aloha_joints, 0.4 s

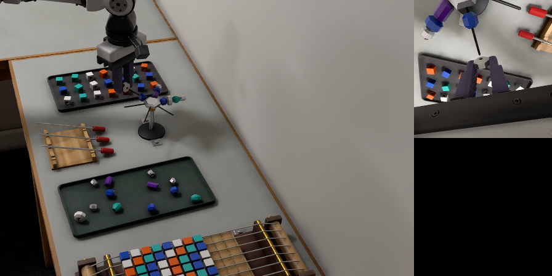R joints -61 90 91 94 90 89 38, 767 133 89, 1 -1 -100, -94 -34 0, 20. Torso joints 640. Base. Camera 279 -969 930, 43 64 -64, 86 -50 7
[-1.071, 1.565, 1.587, 1.640, 1.575, 1.545, 0.660, 0.18, 0.640, 0.000, 0.000, 0.000]

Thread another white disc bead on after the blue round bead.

[-1.073, 1.564, 1.587, 1.643, 1.577, 1.544, 0.658, 0.00, 0.640, 0.000, 0.000, 0.000]
